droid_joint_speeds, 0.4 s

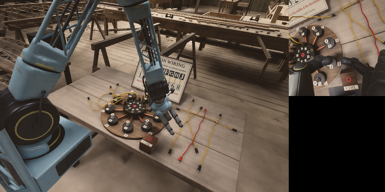R joints 16 31 -19 135 110 28 -22, 569 -233 1023, 49 4 -87, -35 -90 -24, 23, tips 0 -24 158, 30 124 157, 0 22 160, -30 125 157. Torso joints 644. Base. Camera -124 -454 1621, 75 35 -56, 46 -88 6

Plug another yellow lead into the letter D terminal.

[0.06, 0.27, -0.21, -0.31, -1.22, -0.10, 0.57, 0.85, 0.000, 0.000, 0.000, 0.000, 0.000, 0.000, 0.000, 0.000, 0.000, 0.000, 0.000, 0.000, -0.004, 0.000, 0.000, 0.000]
